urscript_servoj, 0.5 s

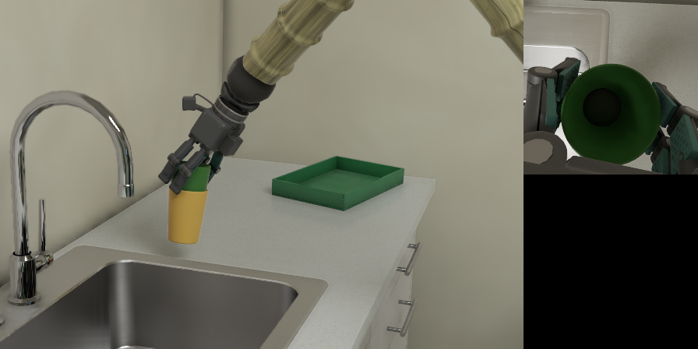R joints 141 -4 -33 102 -108 29 -54, 826 -481 158, 53 -7 -84, -37 -91 -16, 72. Torso joints 616. Camera 504 1054 598, 11 -96 -26, -99 -12 3
servoj([2.4670, -0.0683, -0.5679, 1.7812, -1.8848, 0.5147, -0.9412])
rq_move(91)
set_torso([0.616])

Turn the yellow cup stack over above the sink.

servoj([2.6009, 0.1073, -0.3561, 1.9403, -1.5908, 0.5314, -1.1672])
rq_move(106)
